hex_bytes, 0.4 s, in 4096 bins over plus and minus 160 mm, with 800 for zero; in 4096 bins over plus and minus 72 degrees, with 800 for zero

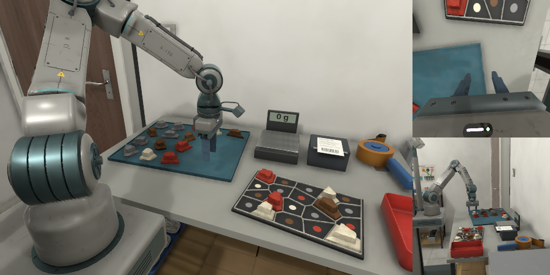R 7 361 654, 0 100 0, -35 0 -94, 48. Base. Camera 455, 0 43 90, 100 1 0

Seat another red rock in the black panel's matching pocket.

2D364B8A17FE7FF68E901800800800
